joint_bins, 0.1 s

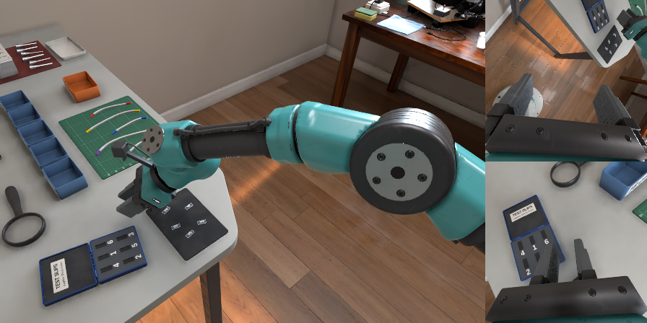R joints -12 69 50 31 30 110, 882 17 74, 47 62 -63, 79 -61 0, 27. L joints 2 8 128 146 -13 52, 488 203 251, 54 -15 -83, 36 -85 39, 94. Camera 397 194 643, 49 -53 -69, -72 -69 2

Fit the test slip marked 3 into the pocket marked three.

130 127 128 131 141 116 73 128 128 128 128 128 128 255
